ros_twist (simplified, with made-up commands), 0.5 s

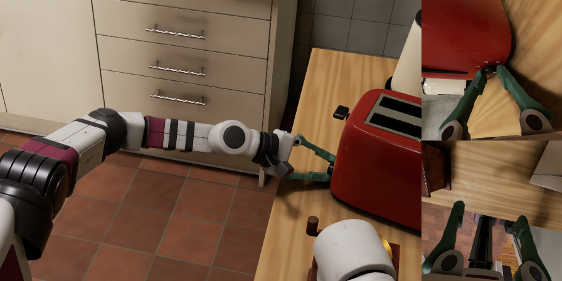R 523 61 206, 0 0 -100, 0 -100 0, 100. L 477 609 36, 89 25 -37, -15 -62 -77, 21. Camera 485 -380 934, -18 74 -65, 97 25 1

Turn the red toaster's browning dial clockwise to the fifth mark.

right_twist: {linear: {x: 0.000, y: 0.000, z: 0.000}, angular: {x: 0.00, y: 0.00, z: 0.00}}
right_gripper: {position: 0.100}
left_twist: {linear: {x: -0.002, y: 0.000, z: 0.000}, angular: {x: 0.05, y: -0.01, z: -0.01}}
left_gripper: {position: 0.033}
